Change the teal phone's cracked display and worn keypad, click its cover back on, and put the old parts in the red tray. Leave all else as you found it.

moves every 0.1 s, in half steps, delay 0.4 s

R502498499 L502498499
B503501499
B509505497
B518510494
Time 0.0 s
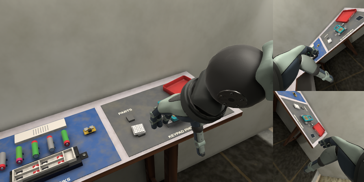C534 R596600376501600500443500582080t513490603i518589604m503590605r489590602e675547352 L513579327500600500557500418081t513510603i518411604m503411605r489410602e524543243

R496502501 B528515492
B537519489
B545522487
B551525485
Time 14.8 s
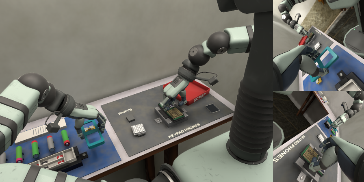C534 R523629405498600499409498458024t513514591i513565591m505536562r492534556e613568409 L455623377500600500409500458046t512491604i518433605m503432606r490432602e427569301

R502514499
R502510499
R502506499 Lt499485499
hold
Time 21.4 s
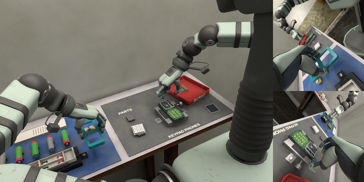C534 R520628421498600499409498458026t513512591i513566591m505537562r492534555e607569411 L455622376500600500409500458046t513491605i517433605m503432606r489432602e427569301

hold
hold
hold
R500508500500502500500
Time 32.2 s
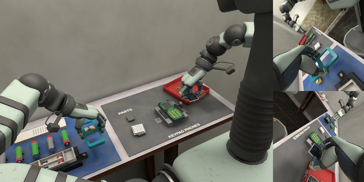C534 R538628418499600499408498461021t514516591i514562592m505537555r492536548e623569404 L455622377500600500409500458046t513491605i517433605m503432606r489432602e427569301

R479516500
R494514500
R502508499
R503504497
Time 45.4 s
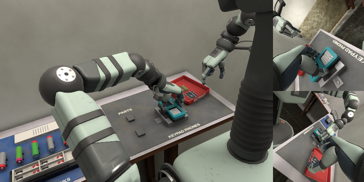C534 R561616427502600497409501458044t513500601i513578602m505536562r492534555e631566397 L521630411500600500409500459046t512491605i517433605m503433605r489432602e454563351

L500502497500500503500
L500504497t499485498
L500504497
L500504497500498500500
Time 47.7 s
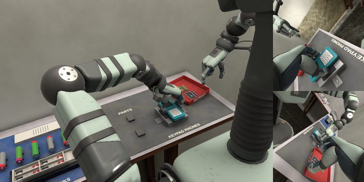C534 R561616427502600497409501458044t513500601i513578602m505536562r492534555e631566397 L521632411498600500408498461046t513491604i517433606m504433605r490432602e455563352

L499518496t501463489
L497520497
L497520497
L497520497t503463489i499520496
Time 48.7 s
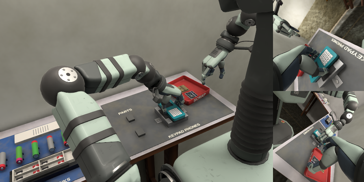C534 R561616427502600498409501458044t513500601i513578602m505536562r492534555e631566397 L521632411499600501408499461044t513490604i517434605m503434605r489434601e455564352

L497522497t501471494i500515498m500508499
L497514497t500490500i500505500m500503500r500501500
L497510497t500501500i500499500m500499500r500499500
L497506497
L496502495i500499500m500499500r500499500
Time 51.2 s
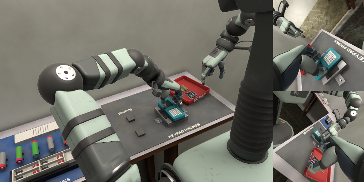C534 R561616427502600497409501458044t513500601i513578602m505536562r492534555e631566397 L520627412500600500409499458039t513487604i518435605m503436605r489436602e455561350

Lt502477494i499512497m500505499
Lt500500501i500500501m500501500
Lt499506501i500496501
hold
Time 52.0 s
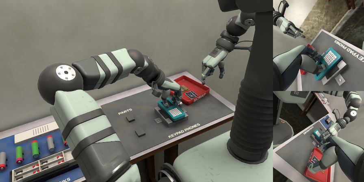C534 R561616427502600497409501458044t513500601i513578602m505536562r492534555e631566397 L520627412500600500409499458025t513478604i517441605m503440605r489439602e455561350

L499504498502498499500
L499510498
L499512496
L500512497e497514508
L499514498
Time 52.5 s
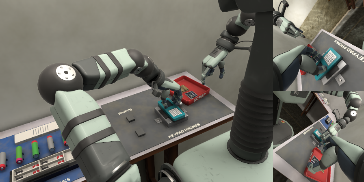C534 R561616427502600497409501458044t513500601i513578602m505536562r492534555e631566397 L520627412500600500409500458029t512481604i518440605m503440605r489439602e455561350

L497520497
L497524497
L497530497t501497500i500501500
Lt501492499i500503500m500501500
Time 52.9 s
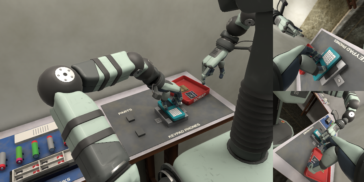C534 R561616427502600497409501458044t513500601i513578602m505536562r492534555e631566397 L520629412500600501409501458030t512482604i517440605m503440605r489439602e454563351

Lt501487498i500505500m500502500
Lt501486498
Lt501487498i500505499
Lt501491499i500504499
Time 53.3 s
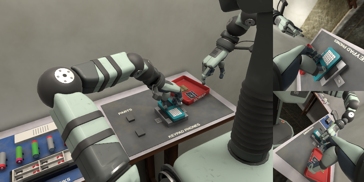C534 R561616427502600498409501458044t513500601i513578602m505536562r492534555e631566397 L521629412501600502409501458030t512483604i517441605m503440605r489439602e454564351

L495518497t501495499i500502499
L495508497t500499500i500501500m500499500
L496500495t500502501
L496492495t500503501i500500501m500498501
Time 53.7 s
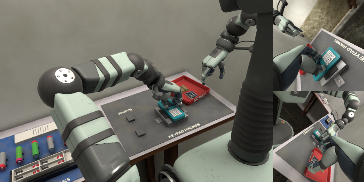C534 R561616427502600498409501458044t513500601i513578602m505536562r492534555e631566397 L521629412501600501409501458023t512478603i518442605m503442604r489439602e454564351

L496492495t500506501i500497501m500495501r500497500
Lt500512501i500490501m500490501r500491500
Lt500516501i500486500m500487500r500488500
Lt500514500m500489500r500490500
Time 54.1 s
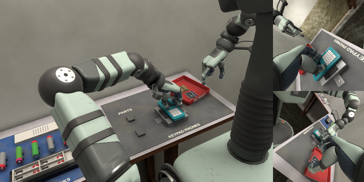C534 R561616427502600497409501458044t513500601i513578602m505536562r492534555e631566397 L520629412500600500409500458022t513476604i518442605m503442604r489439602e454563351

hold
hold
hold
hold
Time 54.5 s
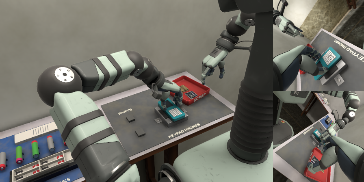C534 R561616427502600497409501458044t513500601i513578602m505536562r492534555e631566397 L520629412500600500409500458046t513489605i518431606m503431605r489430602e454563351

L500508494
L502516493
L500518494
L500512497
L500506497
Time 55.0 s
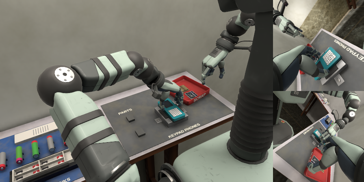C534 R561616427502600497409501458044t513500601i513578602m505536562r492534555e631566397 L520629412500600500409500458055t513495604i518427605m503426605r489426602e454563351

hold
hold
Lt500495500i500504500m500504500r500503500
Lt500494500i500505500m500505500r500505500
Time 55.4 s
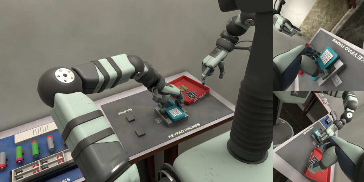C534 R561616427502600497409501458044t513500601i513578602m505536562r492534555e631566397 L520632411500600500409500457055t513495604i518427605m503426605r489426602e453564351

Lt500494500i500505500m500505500
Lt500495500i500501500m500505500r500505500
Lt500497500i500502500m500501500r500506500
Lt500491500i499505500m500502500r500501500
Lt501485498i499508499m500503499r500501500
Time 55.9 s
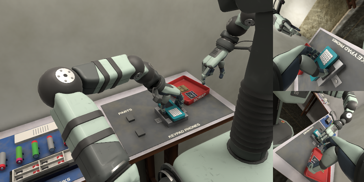C534 R561616427502600497409501458044t513500601i513578602m505536562r492534555e631566397 L521632411500600500409500458050t513492604i518430605m503429605r489428602e453564351

Lt501484498m500504499r501502500
Lt501484498i500509499m500505499
L499496498
hold
L500494497500500500500
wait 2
L499496498t500489499i500507500m500504500r500502500
Lt500496500i500502500m500501500r500501500
Lt500501500i500499500m500499500r500499500
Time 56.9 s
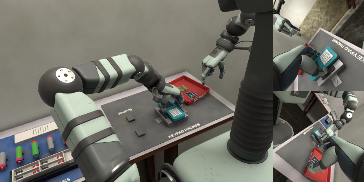C534 R561616427502600497409501458044t513500601i513578602m505536562r492534555e631566397 L521632411500600500409500458046t513490604i518431605m503431605r490431603e454564351

hold
L499494496i500499500m500499500r500499500
L499488496t500501500i500499500m500499500r500498500
L499474496t500503500i500497500m500497500r500497500
L498456494t500507500i500494500m500494500r500493500
L493436482t500509500i500491500m500491500r500491500
L488422468t500511500i500490500m500489500r500489499
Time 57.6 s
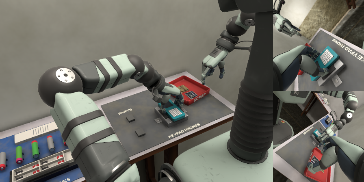C534 R561616427502600497409501458044t513500601i513578602m505536562r492534555e631566397 L521631411500600500409500458049t513492605i518430605m503429606r490429603e454564351

L484424451t500511499i500492500m500489499r500490499e481472453
L482436442t500508499i500492499r500492500e475480450
L483448446
L485458455r500498500
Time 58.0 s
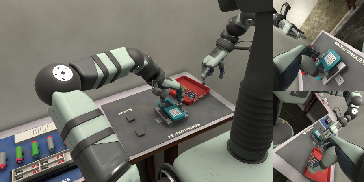C534 R561616427502600497409501458044t513500601i513578602m505536562r492534555e631566397 L520623410500600500409500458061t513497605i518424606m503424606r490423603e454560348

L488472468
L492482478
L497492487
hold
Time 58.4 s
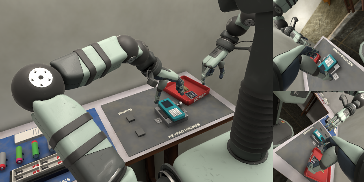C534 R561616427502600497409501458044t513500601i513578602m505536562r492534555e631566397 L517609400500600500409500458081t513508604i518413605m503413605r490412602e449554337

hold
hold
hold
hold
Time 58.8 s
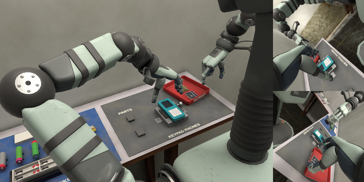C534 R561616427502600497409501458044t513500601i513578602m505536562r492534555e631566397 L515605395500600500409500458081t513509604i518413605m503413605r490412602e447553332

hold
hold
hold
hold
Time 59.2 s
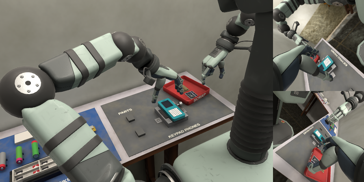C534 R561616427502600497409501458044t513500601i513578602m505536562r492534555e631566397 L515605395500600500409500458081t513509604i518413605m503413605r490412602e447553332

hold
hold
hold
hold
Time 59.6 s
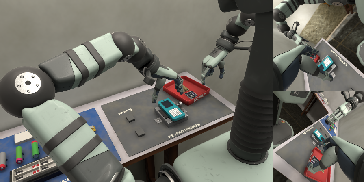C534 R561616427502600497409501458044t513500601i513578602m505536562r492534555e631566397 L515605395500600500409500458081t513509604i518413605m503413605r490412602e447553332

done
